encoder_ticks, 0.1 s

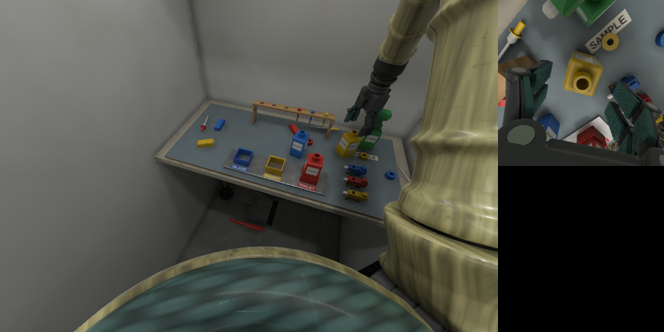R joints 143 9 -35 106 21 -41 40, 629 -574 167, 0 0 -100, -100 0 0, 82. Torso joints 658. Camera 125 -18 642, 63 -14 -76, -22 -97 0
3680,2149,1653,3249,2288,1578,2506,82,658

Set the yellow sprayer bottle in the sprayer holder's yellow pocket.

3676,2152,1655,3252,2289,1586,2505,82,658
